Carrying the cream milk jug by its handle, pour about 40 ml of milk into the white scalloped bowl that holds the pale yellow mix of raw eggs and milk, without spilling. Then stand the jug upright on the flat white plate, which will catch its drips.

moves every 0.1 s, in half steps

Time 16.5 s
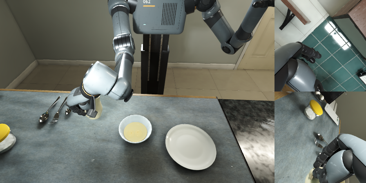C542 R453612344504597523401501515001t518536622i524552624m506556626r486560620e486581416 L594530359406506466466500594096t517513622i529394624m506393625r482393621e635600455

R575472477502466498500e522500507
R575476479502466498500e518500505
R577478481502466498500e516500507
R577482483502464498500e512502507
R577484485502464498500e508502505
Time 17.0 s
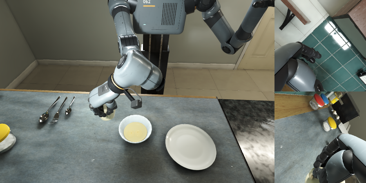C542 R471607339498597523401502485001t518536622i524552623m506555626r486560620e491582418 L594530359406506466466500594096t517513622i529394624m506393625r482393621e635600455

R577486487502464498500e506504508
R577488489500464498500e504506506
R576490493500464498500e500508506
R574490495498466498500t500526488i499486493m500483489e496508506
R572490498496466496500e492508504
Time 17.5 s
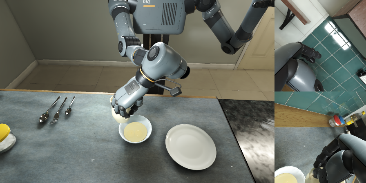C542 R494604336491598520413502450001t518536622i524552623m506555626r486560620e492584419 L594530359406506466466500594096t517513622i529394624m506393625r482393621e635600455

R568490502496466496500e486510505
R564492504496466494500e482510503
R560492504496466492500e478510503
R560492506496464492500e478510503
R557494509494466492500e484514507
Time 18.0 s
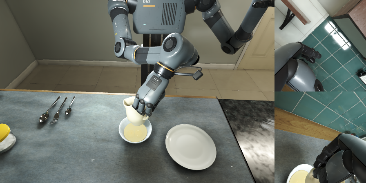C542 R510603336491599512432503427001t518536622i524552623m506555626r486560620e487587420 L594530359406506466466500594096t517513622i529394624m506393625r482393621e635600455

R553496511493466490500
R547498513493468488500
R543498513493468486500t499526489e483520513
R537500514495468486500e469516510
R531502516495468486500e460516508
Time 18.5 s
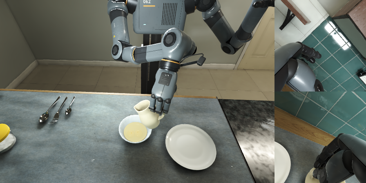C542 R524603339501600504461504408001t517536623i524552623m506555626r486560620e483593424 L594530359406506466466500594096t517513622i529394624m506393625r482393621e635600455

R525506516495470482500e455516511
R521508517497472480500e453516513
R513510517497472480500e449514515
R505512516497476480500i499487494m500482488e447514517
R499512514499482482500e459516521
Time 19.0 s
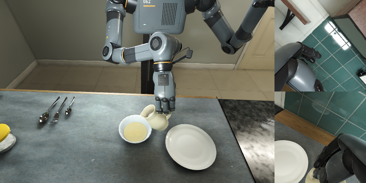C542 R529607343519598502486505401001t517535623i524551623m506555625r486560620e470597428 L594530359406506466466500594096t517513622i529394624m506393625r482393621e635600455

R497510512499486484500
R494506506499490490500
R496502504500496494500
R498500502500498498500
hold
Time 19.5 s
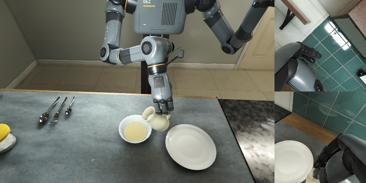C542 R528609345526597503492505400001t517535623i524551623m506555625r486560620e466600432 L594530359406506466466500594096t517513622i529394624m506393625r482393621e635600455

hold
hold
hold
hold
R500496502
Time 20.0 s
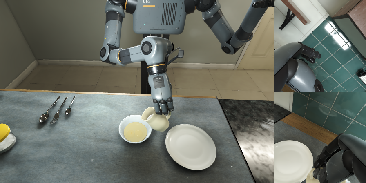C542 R528609345526597503492505400001t517535623i524551623m506555625r486560620e466600431 L594530359406506466466500594096t517513622i529394624m506393625r482393621e635600455

hold
Ri499488494m500482487
hold
hold
hold
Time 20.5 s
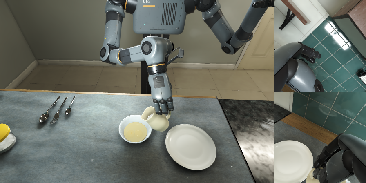C542 R528608345526597503492505400001t517535623i524551623m506555625r486560620e466600431 L594530359406506466466500594096t517513622i529394624m506393625r482393621e635600455

R500498500498500502500
hold
R498496502
R498496502500500500500i499489495m500482487
hold
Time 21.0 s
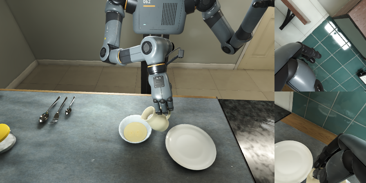C542 R528608345525597502492504400001t517535623i524551623m506555625r486560620e466600432 L594530359406506466466500594096t517513622i529394624m506393625r482393621e635600455

hold
hold
hold
hold
hold
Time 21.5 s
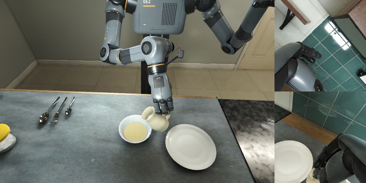C542 R528609345525597502492504400001t517535623i524551623m506555625r486560620e466600432 L594530359406506466466500594096t517513622i529394624m506393625r482393621e635600455

hold
hold
hold
hold
R498496500500500500500t499524490i499491496m500483489
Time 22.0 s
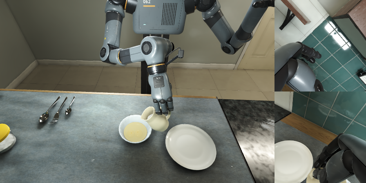C542 R528608345525597502492505400001t517535623i524551623m506555625r486560620e466600432 L594530359406506466466500594096t517513622i529394624m506393625r482393621e635600455

R498496502500500496500t498520492i500493497m500484489
R494496502500500492500t498518493i500495498m500486490r500496499
R490498503499500490500t498516494i500496498m500487491
R488498505499500488500t497515495i500497499m500487492r500497499
R488496507499500486500t497514495m500488492
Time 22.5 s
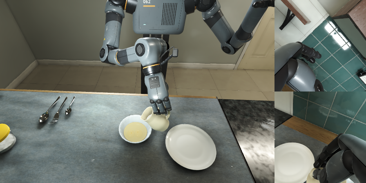C542 R527608345533594502493505400002t517535623i524552623m506555625r486560620e465602434 L594530359406506466466500594096t517513622i529394624m506393625r482393621e635600455

R488496507501500486500t497513496m500488493
R488496507501500486500i500497499m500488492
R488496505499500486500t498513496m500487492
R488496505499500486500
R486494503499500486500
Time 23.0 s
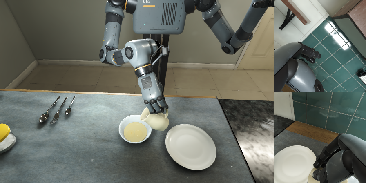C542 R524608347547588502493506400003t516534623i524552624m506555625r486560620e463606439 L594530359406506466466500594096t517513622i529394624m506393625r482393621e635600455

R486494503501500488500
R488496501501500488500
R490496501499500488500
R490496501499500490500
R492496502499500490500
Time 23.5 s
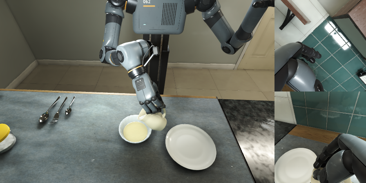C542 R521607347557582502494507400002t516534623i524551623m506555624r486558620e462608443 L594530359406506466466500594096t517513622i529394624m506393625r482393621e635600455

R492496500500500492500
R494498500500500494500
R494498502500500496500
R496498502500500496500
R496496500
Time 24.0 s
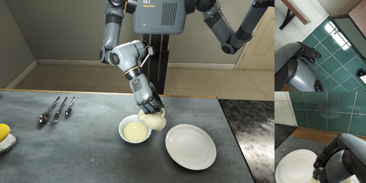C542 R520607347561579502494507400002t516534623i524551623m506555624r486558619e461609445 L594530359406506466466500594096t517513622i529394624m506393625r482393621e635600455

R498496500500500498500t499512496m500488493
hold
hold
hold
hold
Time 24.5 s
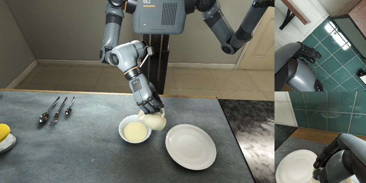C542 R520607347562579502494507400002t516534623i524551623m506554624r486558619e461609445 L594530359406506466466500594096t517513622i529394624m506393625r482393621e635600455

hold
hold
hold
hold
hold
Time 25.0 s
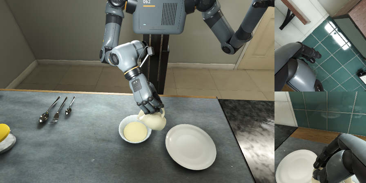C542 R520607347562579502494507400002t516534623i524551623m506554624r486558619e461609445 L594530359406506466466500594096t517513622i529394624m506393625r482393621e635600455

hold
hold
hold
hold
Rt500513496r500500501
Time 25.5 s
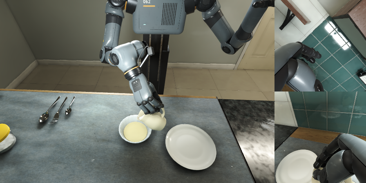C542 R520607347562579502494507400002t516534623i524551623m506554624r486558619e461609445 L594530359406506466466500594096t517513622i529394624m506393625r482393621e635600455

hold
hold
hold
hold
hold
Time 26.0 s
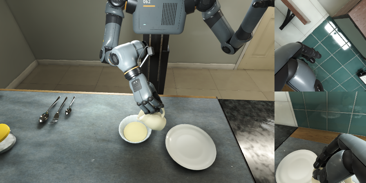C542 R520607347562579502494507400002t517535623i524551623m506555624r486558621e461609445 L594530359406506466466500594096t517513622i529394624m506393625r482393621e635600455

R498498500500500498500
R498498500502500496500
R500498496506500494500
R502498492507500492500
R503500488509500491500
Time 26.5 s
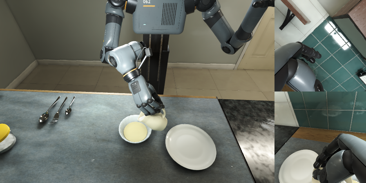C542 R520607345566575506495512401002t517535623i524551623m506555624r486558620e462609444 L594530359406506466466500594096t517513622i529394624m506393625r482393621e635600455

R503500488511500491500
R501500490511498491500
R500500492507498492500
R496498496503500490500
R492498500501500490500
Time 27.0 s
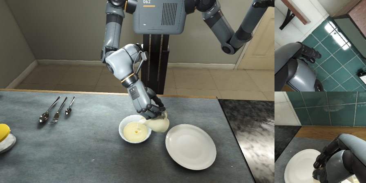C542 R521607343572568512497520402002t517535623i524551623m506554624r486558620e463607441 L594530359406506466466500594096t517513622i529394624m506393625r482393621e635600455

R490498503499500490500
R492498502500500492500
R494496500500500494500
R494496500500500496500
hold
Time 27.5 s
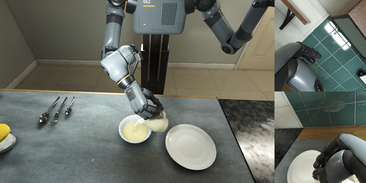C542 R519607343576564512499520402001t517535623i524551623m506554624r486558620e463608443 L594530359406506466466500594096t517513622i529394624m506393625r482393621e635600455

R498498502500500498500
hold
hold
hold
hold
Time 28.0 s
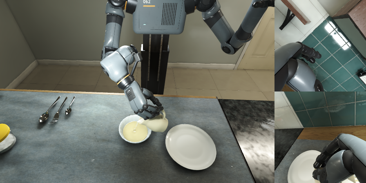C542 R519607343577563512499520402001t517535623i524551623m506554624r486558620e463609443 L594530359406506466466500594096t517513622i529394624m506393625r482393621e635600455

hold
hold
hold
hold
hold
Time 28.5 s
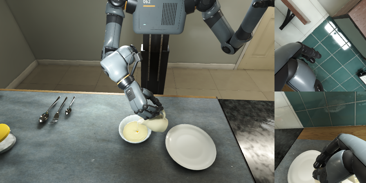C542 R519607343577563512499520402001t517535623i524551623m506554624r486558620e463609443 L594530359406506466466500594096t517513622i529394624m506393625r482393621e635600455

hold
hold
hold
hold
hold
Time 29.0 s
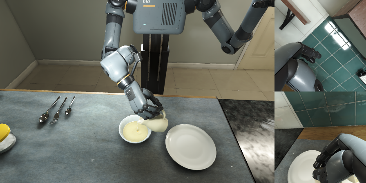C542 R519607343577563512499520402001t517535623i524551623m506554624r486558620e463609443 L594530359406506466466500594096t517513622i529394624m506393625r482393621e635600455

hold
hold
R500498504500500498500
R502498508500500496500
R505498510498500494500
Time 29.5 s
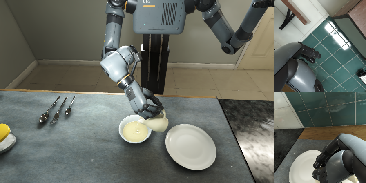C542 R519607344578562512499520402001t517535623i524551623m506554624r486558620e463609444 L594530359406506466466500594096t517513622i529394624m506393625r482393621e635600455

R503498510498500494500
R498498506500500494500
R496498502500500494500
R496498500500500496500
hold
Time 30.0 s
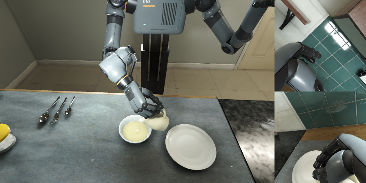C542 R519607345581558511500519402001t517535623i524551623m506554624r486558620e464610446 L594530359406506466466500594096t517513622i529394624m506393625r482393621e635600455

hold
hold
hold
hold
hold
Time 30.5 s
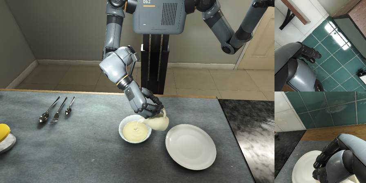C542 R519607345581558511500519402001t517535623i524551623m506554624r486558620e464610446 L594530359406506466466500594096t517513622i529394624m506393625r482393621e635600455

hold
hold
hold
hold
hold
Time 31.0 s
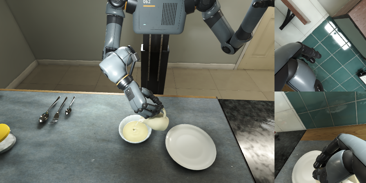C542 R519607345581558511500519402001t517535623i524551623m506554624r486558620e464610446 L594530359406506466466500594096t517513622i529394624m506393625r482393621e635600455

hold
hold
hold
Rt500514495m500489494r500499500
hold
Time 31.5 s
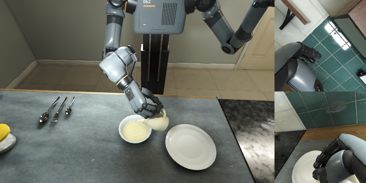C542 R519607345581558511500519402001t517535623i524551623m506554624r486558620e464610446 L594530359406506466466500594096t517513622i529394624m506393625r482393621e635600455

hold
R498498502500500498500
R496498502500500496500
R496498502500500496500
R498498500500500496500
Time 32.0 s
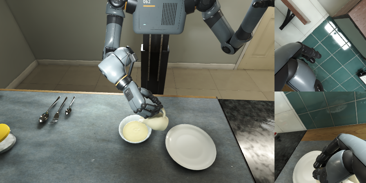C542 R519607345582556511500519402001t517535623i524551623m506554624r486557620e463611447 L594530359406506466466500594096t517513622i529394624m506393625r482393621e635600455

R498498500
hold
hold
hold
hold
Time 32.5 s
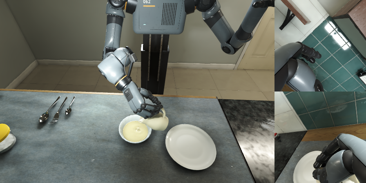C542 R518607345583555511501519402001t517535623i524551623m506554624r486557620e464611447 L594530359406506466466500594096t517513622i529394624m506393625r482393621e635600455

hold
hold
hold
hold
hold
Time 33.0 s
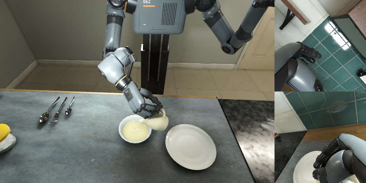C542 R518607345583555511501519402001t517535623i524551623m506554624r486557620e464611447 L594530359406506466466500594096t517513622i529394624m506393625r482393621e635600455

hold
hold
R498498502500500498500
R496498502500500496500
R496498502498500496500
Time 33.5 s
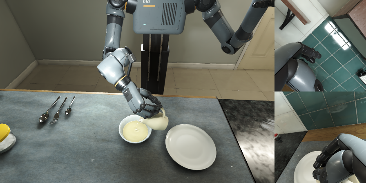C542 R518607345584554511501519402001t517535623i524551623m506554624r487557620e464611447 L594530359406506466466500594096t517513622i529394624m506393625r482393621e635600455

R496498500498500496500
hold
R498498502
hold
hold
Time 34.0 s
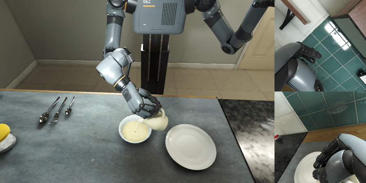C542 R518607345584553510501518402001t517535623i524551623m506554624r486557620e464611448 L594530359406506466466500594096t517513622i529394624m506393625r482393621e635600455

hold
hold
hold
hold
hold
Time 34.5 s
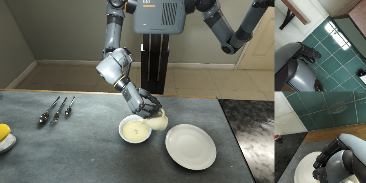C542 R518607345584553510501518402001t517535623i524551623m506554624r486557620e463611448 L594530359406506466466500594096t517513622i529394624m506393625r482393621e635600455

hold
R502496500500500502500t501517494i500497499r500498499
R506494500500500508500t502527488i499491496m500485492r500497499
R514492499503500516500t503529486m500485491r500497499
R520488499503500522500t503529486i499491496m500483490
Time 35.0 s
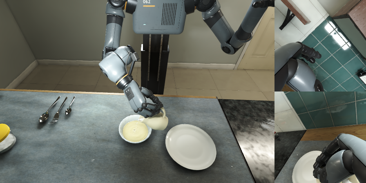C542 R520606345580559511500519402000t517538622i524548622m506555624r487555620e463610446 L594530359406506466466500594096t517513622i529394624m506393625r482393621e635600455

R526488498504500528500t504529485i499487493m500489495
R528488496504500534500t504529486r500498499
R526490494506500536500i499487493m500488495
R526490494506502536500
R526494494508502534500
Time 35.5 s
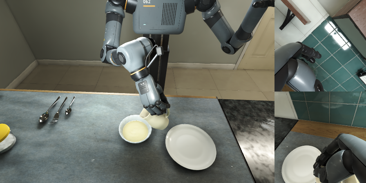C542 R526605344558580515492524403000t517539622i524548622m506556625r487556620e465603435 L594530359406506466466500594096t517513622i529394624m506393625r482393621e635600455

R528494494508500534500
R530496492508498536500
R532498492506498536500e513446449
R532500492506496534500e507440449
R532502494506496536500e513436451
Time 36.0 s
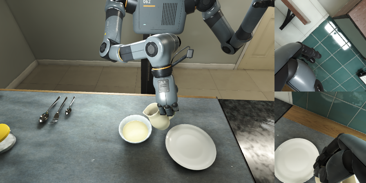C542 R533605342530593522486527405000t517539622i524548622m506556625r487556620e469590422 L594530359406506466466500594096t517513622i529394624m506393625r482393621e635600455

R536504494506494536500e525432454
R540504496504492534500e534434460
R544506497502488532500e538438468
R544508499500486532500e544440473
R544508497496482532500e549442479
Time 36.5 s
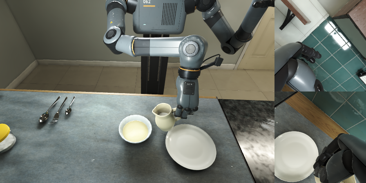C542 R542608341501596526487526404000t517539622i524548622m506556625r487557620e479573412 L594530359406506466466500594096t517513622i529394624m506393625r482393621e635600455

R546508499496480528500e555456489
R548510501496478526500
R552512501493474524500
R554514501493472522500
R556516501493470518500e559476508
